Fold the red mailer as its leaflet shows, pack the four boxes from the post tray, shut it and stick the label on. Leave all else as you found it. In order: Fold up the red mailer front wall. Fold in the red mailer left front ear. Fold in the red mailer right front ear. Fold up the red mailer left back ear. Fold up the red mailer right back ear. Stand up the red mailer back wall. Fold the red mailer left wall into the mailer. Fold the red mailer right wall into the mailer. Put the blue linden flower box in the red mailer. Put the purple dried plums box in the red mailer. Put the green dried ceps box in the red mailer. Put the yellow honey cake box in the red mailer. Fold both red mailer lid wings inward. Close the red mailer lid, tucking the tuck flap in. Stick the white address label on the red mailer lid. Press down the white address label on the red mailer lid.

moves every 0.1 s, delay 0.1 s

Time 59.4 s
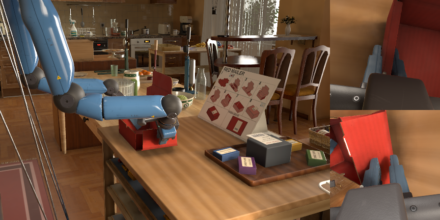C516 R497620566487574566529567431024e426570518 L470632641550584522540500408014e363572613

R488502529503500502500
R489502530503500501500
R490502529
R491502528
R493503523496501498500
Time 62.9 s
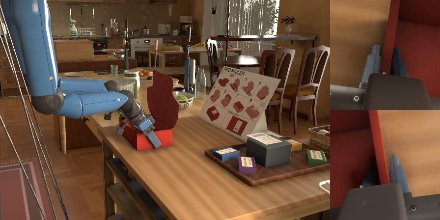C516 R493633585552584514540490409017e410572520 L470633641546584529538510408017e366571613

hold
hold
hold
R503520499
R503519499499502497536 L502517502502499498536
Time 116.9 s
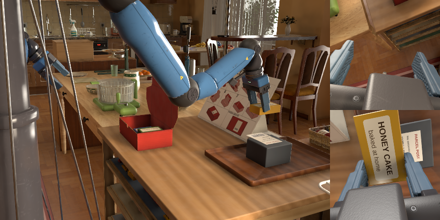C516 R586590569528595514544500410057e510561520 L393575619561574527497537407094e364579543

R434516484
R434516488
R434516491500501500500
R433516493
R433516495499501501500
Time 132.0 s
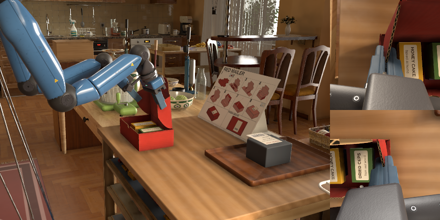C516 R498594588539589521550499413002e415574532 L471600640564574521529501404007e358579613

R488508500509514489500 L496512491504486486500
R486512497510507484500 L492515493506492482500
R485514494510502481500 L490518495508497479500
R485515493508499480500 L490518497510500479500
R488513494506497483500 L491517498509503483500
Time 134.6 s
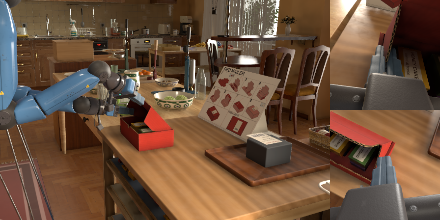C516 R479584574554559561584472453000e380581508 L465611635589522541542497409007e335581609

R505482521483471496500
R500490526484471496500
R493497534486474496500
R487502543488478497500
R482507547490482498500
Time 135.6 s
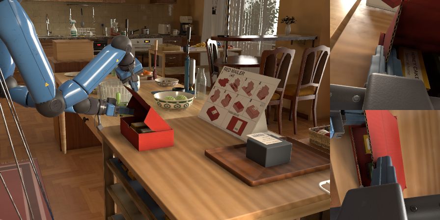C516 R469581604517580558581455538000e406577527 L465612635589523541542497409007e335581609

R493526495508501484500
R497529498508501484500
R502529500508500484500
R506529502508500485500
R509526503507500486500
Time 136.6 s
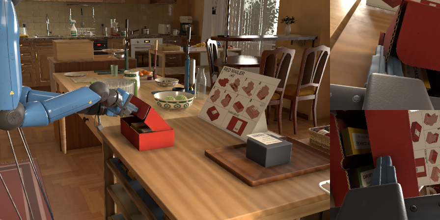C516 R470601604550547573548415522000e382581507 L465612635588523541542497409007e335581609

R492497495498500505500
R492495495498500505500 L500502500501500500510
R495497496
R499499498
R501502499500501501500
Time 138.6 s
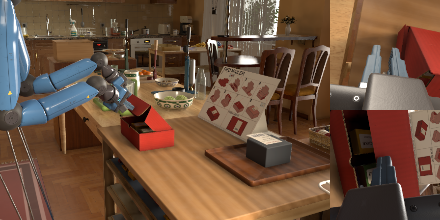C516 R466598602546552572553419524000e381581506 L464601649552582523542499409017e360579614

L542502498491500520540
L538505489492500517540
L531506478494500514540
L522507467496500509540
L514507460499500503540
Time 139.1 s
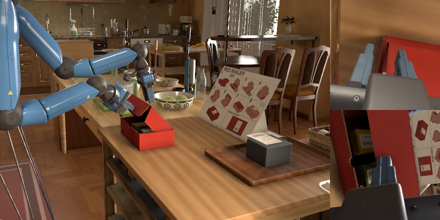C516 R466598602546552571554419524000e381581506 L485603644518598509542500409043e397561622

L508507463500500500534
L505505470
L503504482
L501503493
hold
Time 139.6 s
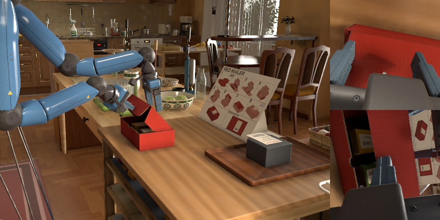C516 R466598602546552572553419524000e381581506 L489605627515599508542501409090e401558615

hold
hold
hold
L498505498
R501502499 L495508495
R502507499 L495507495
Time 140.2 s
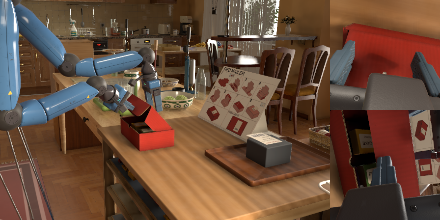C516 R466598602546552572554419524000e381581506 L489606626515599507542500409090e401559615

R502512500 L497505497
R502514500 L497506498
R502513500 L496507498
R502512500 L496507498
R501511500 L496508498
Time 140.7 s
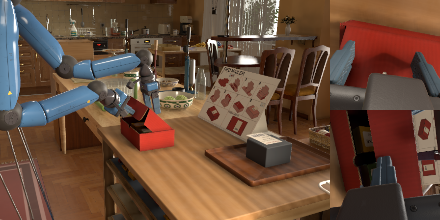C516 R466603602546552572554419525000e381581506 L487608625516598508542500409090e399561614

R500511500 L495509498
R500510500 L495509498
R499511499 L494511498
R498513499 L493514498
R497511498 L493517497
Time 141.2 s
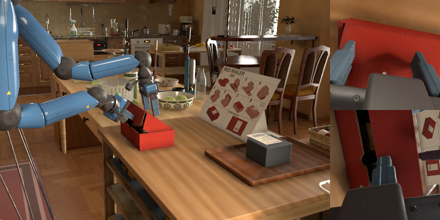C516 R466609601546553572554419525000e380580505 L486609624517598508542500409090e397562614

R495507497 L493519497
R494500493 L494519498
R492495489 L497516499
R491492486 L498512500
R492491487 L499511500
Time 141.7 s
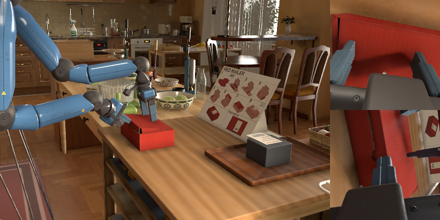C516 R462611598546552571554419525000e376580502 L484615623516598507542500409090e395564613

R495495493 L499512501
R499500498 L500511501
L500510501
L500509501
L500502501
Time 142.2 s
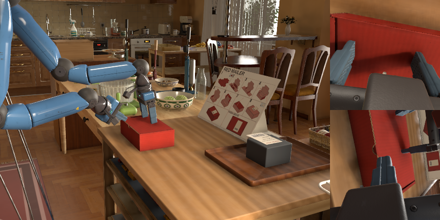C516 R459608594546552572553419524000e373579499 L484617623516598507542500409090e395563613

L500493501
L500485501
L500482500
L499489499
hold
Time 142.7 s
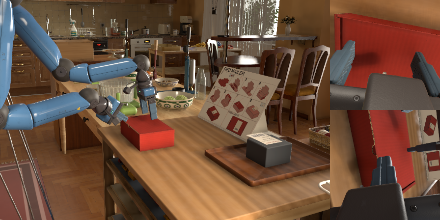C516 R460608594546552571554419524000e373579499 L484612623516599507542500409090e395563613

hold
hold
R501498480498502502534 L501486501500503500460
R504496459495505506500 L500473500500507500460
R515509451491512509500 L499479498500514500460
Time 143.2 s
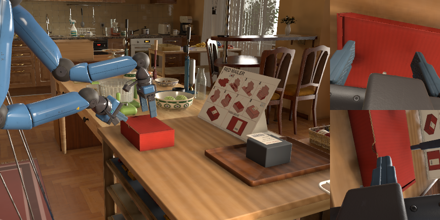C516 R460607591547554570555420525000e371579499 L484609623516599507540500408090e395563613

R527525451488519512500 L499493497501521501460
R534530452488525512500 L500499498501525501460
R537529451488528510500 L501500498500525501470
R538525449488530508500 L500500496500525501500
R538521448488533505500 L499498495501525501500
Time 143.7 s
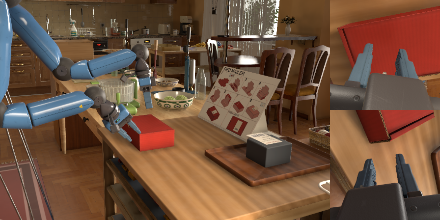C516 R474618564554575539577438514034e372579504 L484602622516599502502501400031e396563614

R538516447489535501500 L498498494501525501500
R538510446489535498500 L498499493501525501500
R538503447489536495500 L499500493500525501500
R537497449490535491500 L499500492500525501500
R537490453490534486500 L499500492501525501500
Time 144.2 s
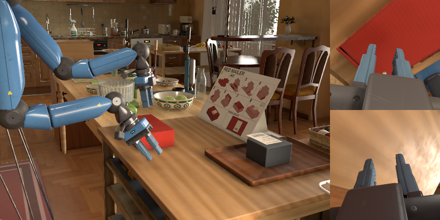C516 R495624534561578486574438475034e386581511 L483601618514599495455502411029e397562614

R536482456490533482500 L498499491501525501500
R536473462490529479500 L497499490500525501500
R535466468489526475500 L497500489500525501500
R535459476489523472500 L497501489501525501500
R533457484490518472500 L497501489501525500500
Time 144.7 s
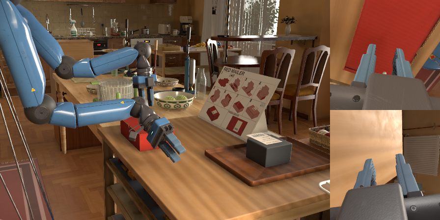C516 R514612511561549437526413458034e405579519 L482600613509599491418502443029e399561613

R520472493493510481500 L497500488500524500500
R506490498 L497500487500524501500
R500499500 L497500487501525501500
L496500487501525501500
L496501486501525501500
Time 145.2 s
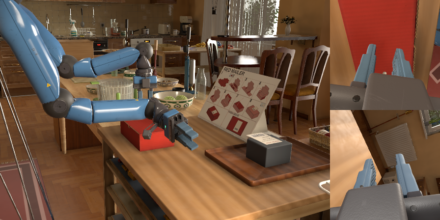C516 R523600507559525423494406465034e415575523 L480600607503599489401501488029e400560611

L497501487500523501500
L499501492500514501500
hold
hold
hold
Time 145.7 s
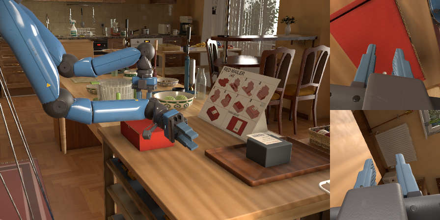C516 R523600507559525423494406465034e415575523 L479600601497599490402499520029e402558608

hold
hold
R500501499 L499501500
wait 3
B500498503
B502491512
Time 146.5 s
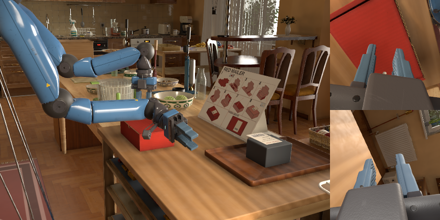C516 R523600507559525423494406465034e415575523 L478600601498599490402500519029e401559608

B504481525
B505470537
B507462547
B509455557
B510450565
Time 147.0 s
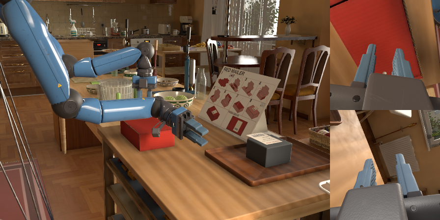C516 R534600517567525430498406465034e425575520 L479600606499599490400500508029e402559604

B511446570
B513444573
B513444573
B512445571
B511448567
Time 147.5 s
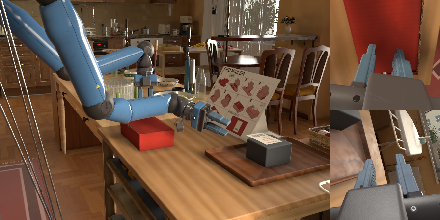C516 R557600545584525451508406466034e451575519 L480600616502599490402500481029e406559594

B510453561
B508460552
B505468541
B502478528
L484495502500500498500 B501490515
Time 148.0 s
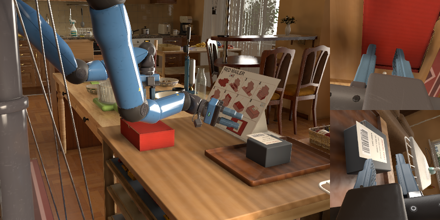C516 R573604572592527471517407468034e470576523 L483601624502600491408498460029e410560587

hold
hold
hold
L506506507
hold
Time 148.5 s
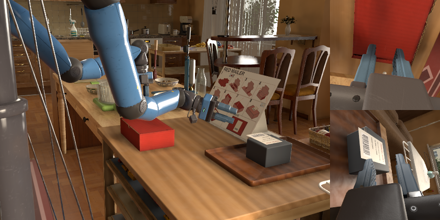C516 R567599577593524473515406469034e472575527 L475600627505599490409500458029e409559588

hold
hold
hold
hold
hold
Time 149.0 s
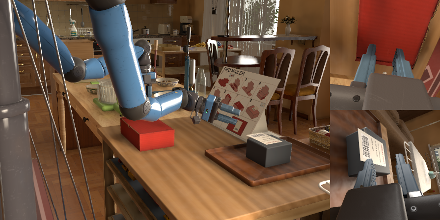C516 R570599574593525473516406468034e473575527 L478599624504600491409500458029e411558588

R506516501498500499500 B500500499
R510528499497500498500 L501500499
R514530500496500498500
R518526502496501499500
R522521502496500499500
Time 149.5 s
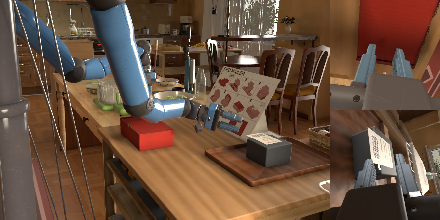C516 R574608575594521472513405473034e477572531 L478599625504600491409500458029e411559588

R524516500497500499466 L500503503
R522510498
R517505496
R509503498
hold
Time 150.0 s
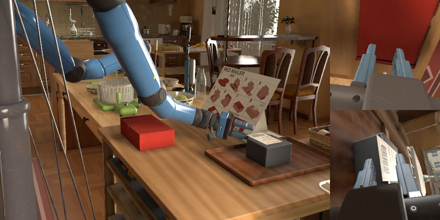C516 R586615573594518470512404476034e486566538 L478599625504599491409500458029e410559588

hold
hold
hold
hold
hold
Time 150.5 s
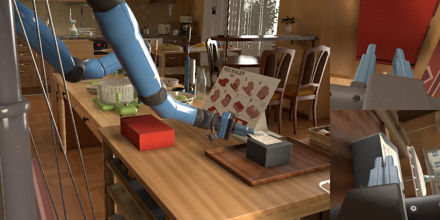C516 R586615573594519470512404476004e487566538 L478599625504599491409500458029e410559588

hold
R500499503
R499496503
R498495503
R498496503
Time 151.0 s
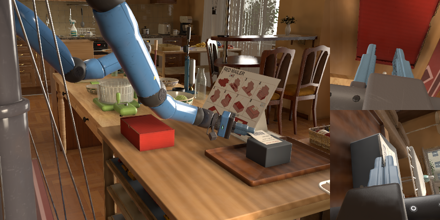C516 R586614573594519471512404476004e486567537 L478599625504599491409500458029e410559588

R499498502
R500501502
hold
hold
hold
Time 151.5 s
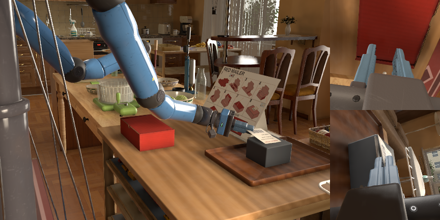C516 R585612573594519471512404476004e485568536 L478599625504599491409500458029e410559588

hold
R500502503
R500503504
hold
R501502503
hold
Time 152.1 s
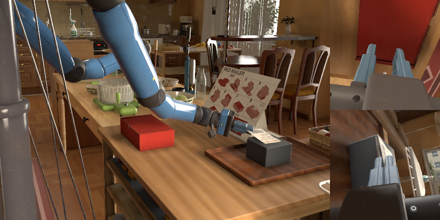C516 R585612574594519471512404476004e485567537 L478599625504599491409500458029e410559588

hold
R495488504501497501500
R489473507501494502500
R480469508502491502500
R465477511503487502500
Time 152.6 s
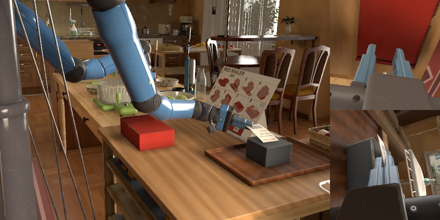C516 R583606575595521475515404476004e481571531 L478600625504599491409500458029e410559588

R451487515503482502500
R445495518501479501500
R444500519501477501500
R443503519501475502500
R443503519500475502500
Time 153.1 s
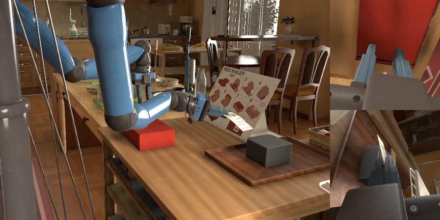C516 R558598582596526509527406479004e463580510 L478599625504599491409500458029e410559588

R442502518500475501500
R441503518501475502500
R440503519501475502500
R439503519500475502500
R439504518500475502500
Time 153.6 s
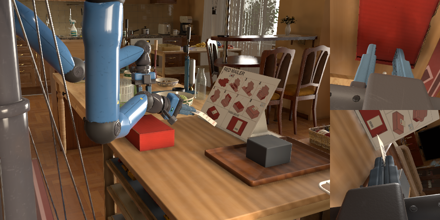C516 R526598591581528552537407493004e454580488 L478599625504599491409500458029e410559588

R439505517501475502500
R437506517501474502500
R436506517500474502500
R436507516500474502500
R443507513500478502500
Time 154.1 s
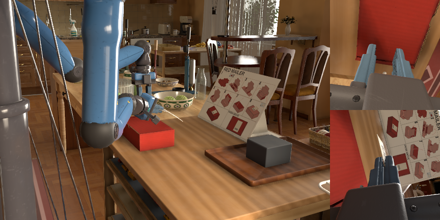C516 R492598600547530583539409510003e455578476 L478599625504599491409500458029e410559588

R466506508500487502500
hold
hold
hold
hold
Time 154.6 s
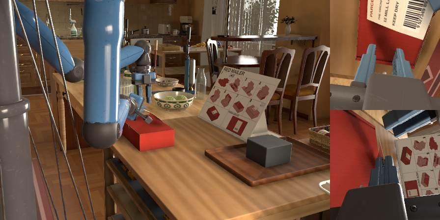C516 R478599603528530591538409518000e456577474 L478599625504599491409500458029e410559588

hold
R496504501
hold
hold
R497510500
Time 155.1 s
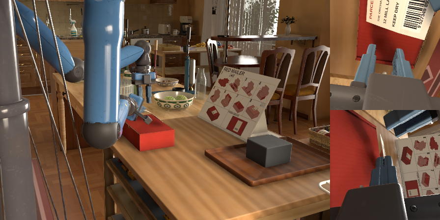C516 R477600603528530591538409518000e456577474 L478599625504599491409500458029e410559588

R496517499499500501500 L502503500499500500500
R494519498499500502500 L512507492495500498500
R491519498498500502500 L522512484490500495500
R490519498498500503500 L524517479488500494500
R492519499498500505500 L519520476488500494500
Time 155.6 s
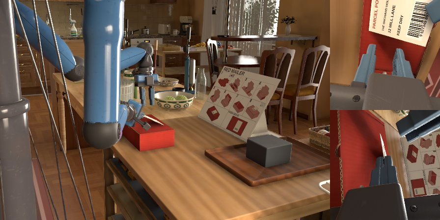C516 R475606601528532591540411519000e457577473 L483602621508598483409500458029e412557588

R494520500497500506500 L512522475490500495500
R495520500497500505500 L506523476494500497500
R496513501498500503500 L503522483497500499500
L501520491
L500517498
